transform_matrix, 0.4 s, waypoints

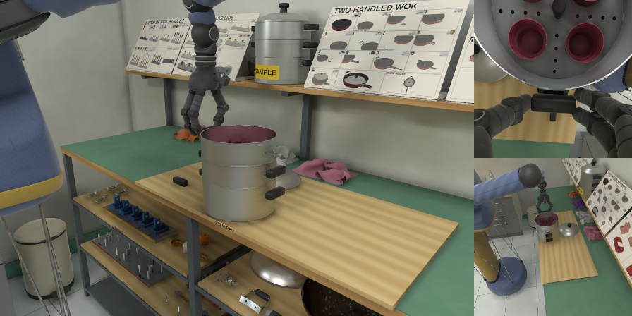R 641 0 229, 0 0 -100, -100 -3 0, 56, tips 0 -40 176, 15 39 178, -15 39 178. Camera -44 -806 473, 68 67 -31, 70 -71 0
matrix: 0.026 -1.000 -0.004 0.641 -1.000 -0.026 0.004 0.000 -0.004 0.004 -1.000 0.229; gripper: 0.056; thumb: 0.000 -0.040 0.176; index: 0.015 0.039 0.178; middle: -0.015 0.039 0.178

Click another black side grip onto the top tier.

matrix: 0.026 -1.000 -0.003 0.640 -1.000 -0.026 0.005 -0.001 -0.005 0.003 -1.000 0.226; gripper: 0.041; thumb: 0.000 -0.023 0.172; index: 0.015 0.027 0.175; middle: -0.015 0.026 0.175
